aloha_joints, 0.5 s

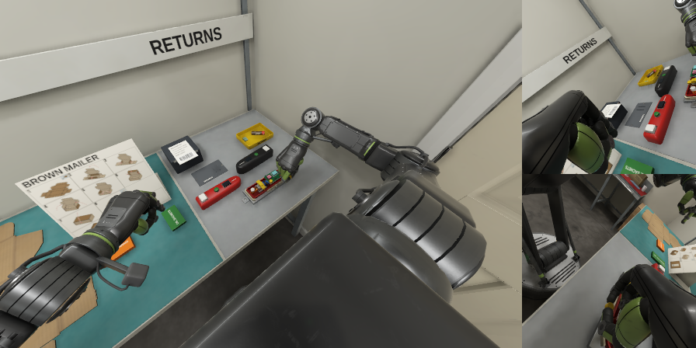R joints 6 63 -7 91 104 -93 -93, 335 -384 49, -1 6 -100, -16 98 6, 1, tips 18 34 106, 18 57 108, 7 44 67, -10 41 60, -21 41 54. L joints 45 45 -62 136 23 -52 44, 405 14 180, 34 -35 -88, -63 61 -48, 0, tips 21 -44 80, 17 -47 124, 6 -44 74, -10 -40 66, -22 -38 60. Torso joints 450. Base. Head -39 52. Camera 80 -49 593, 49 -39 -78, -62 -78 0
[0.782, 0.791, -1.084, 2.374, 0.401, -0.915, 0.768, 0.00, 0.021, -0.044, 0.080, 0.017, -0.047, 0.124, 0.006, -0.044, 0.074, -0.010, -0.040, 0.066, -0.022, -0.038, 0.060, 0.110, 1.102, -0.129, 1.596, 1.808, -1.632, -1.627, 0.01, 0.018, 0.034, 0.106, 0.018, 0.057, 0.108, 0.007, 0.044, 0.067, -0.010, 0.041, 0.060, -0.021, 0.041, 0.054, 0.450, 0.000, 0.000, 0.000, -0.673, 0.900]

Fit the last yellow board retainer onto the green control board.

[0.781, 0.792, -1.084, 2.377, 0.398, -0.916, 0.768, 0.00, 0.021, -0.044, 0.081, 0.017, -0.048, 0.125, 0.006, -0.043, 0.074, -0.010, -0.040, 0.066, -0.022, -0.039, 0.061, 0.343, 0.983, -0.261, 1.444, 1.735, -1.732, -1.666, 0.00, 0.018, 0.037, 0.105, 0.019, 0.054, 0.106, 0.006, 0.044, 0.067, -0.010, 0.041, 0.060, -0.021, 0.041, 0.054, 0.451, 0.000, 0.000, 0.000, -0.672, 0.900]
